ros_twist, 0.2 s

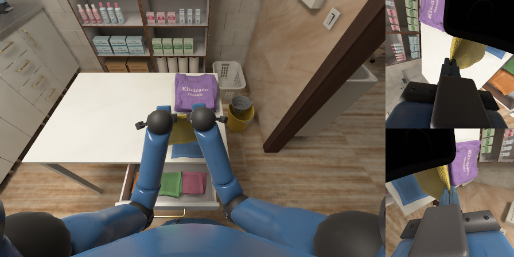R 557 -19 1054, 69 6 -72, 72 6 69, 5. L 546 108 1054, 69 6 -72, -72 -6 -69, 4. Base. Head 0 55. Camera 102 0 1598, 57 0 -82, 0 -100 0

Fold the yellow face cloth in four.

right_twist: {linear: {x: -0.047, y: 0.161, z: 0.015}, angular: {x: 0.00, y: -0.03, z: 0.11}}
right_gripper: {position: 0.000}
left_twist: {linear: {x: -0.059, y: 0.161, z: 0.014}, angular: {x: 0.00, y: 0.00, z: 0.11}}
left_gripper: {position: 0.000}
cmd_vel: {linear: {x: 0.000, y: 0.000}, angular: {z: 0.00}}
head: {pan: 0.00, tilt: 0.00}
